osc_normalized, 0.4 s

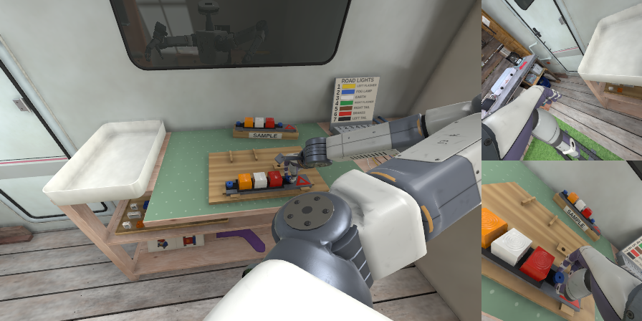R 203 -613 55, 1 -1 -100, 63 -78 1, 9, tips 10 31 125, 19 64 126, 7 45 70, -10 41 62, -21 41 56. L 625 2 258, 0 0 -100, -100 0 0, 96, tips 15 12 123, 21 -106 124, 4 -106 125, -13 -107 122, -28 -104 102. Base. Head -59 39. Camera 94 -73 552, 40 -67 -63, -86 -52 0

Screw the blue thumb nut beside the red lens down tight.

[0.000, 0.000, 0.000, 0.000, 0.000, 0.000, 0.72, -0.006, -0.089, 0.017, -0.022, 0.083, 0.018, 0.000, 0.000, 0.000, 0.000, 0.000, 0.000, 0.000, 0.000, 0.000, 0.000, 0.000, 0.000, 0.000, 0.000, 0.000, -1.00, 0.000, 0.000, 0.000, 0.000, 0.000, 0.000, 0.000, 0.000, 0.000, 0.000, 0.000, 0.000, 0.000, 0.000, 0.000, 0.000, 0.000, 0.000, 0.000, 0.000]
